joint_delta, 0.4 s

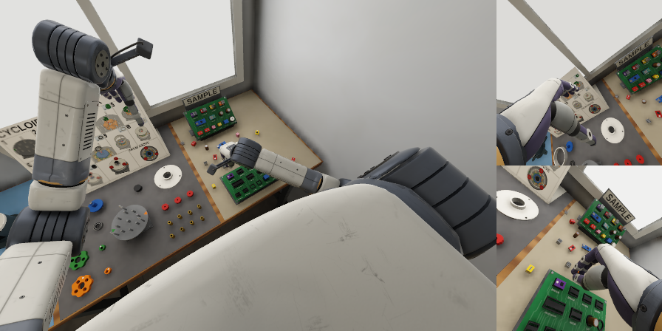R joints 5 29 -30 119 5 -78 40, 463 -175 72, 0 0 -100, 100 -2 0, 0, tips 15 43 124, 24 52 126, 6 51 125, -10 42 58, -22 41 52. L joints 58 4 -39 95 17 -108 42, 609 19 336, 0 0 -100, -100 0 0, 96, tips 15 12 123, 21 -106 124, 4 -106 125, -13 -107 122, -28 -104 102. Torso joints 794. Base. Camera 107 -36 690, 44 -27 -86, -53 -85 0

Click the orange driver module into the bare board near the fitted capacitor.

R542533515398595601416526t500484500i500515500m500515501r500498505l501498507 L499501500502500499500500
